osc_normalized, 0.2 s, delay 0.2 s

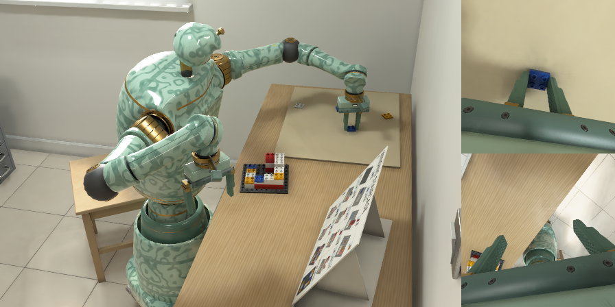R 404 -410 234, 0 0 -100, -55 -83 -1, 110. L 577 409 26, -1 0 -100, -90 -43 1, 31. Base. Camera 971 -1417 1144, -37 74 -56, 91 42 -5

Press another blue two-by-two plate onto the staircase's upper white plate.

[0.000, 0.000, 0.000, 0.000, 0.000, 0.000, -1.00, -0.051, -0.147, 0.184, -0.001, -0.001, -0.015, 0.64, 0.000, 0.000, 0.000]
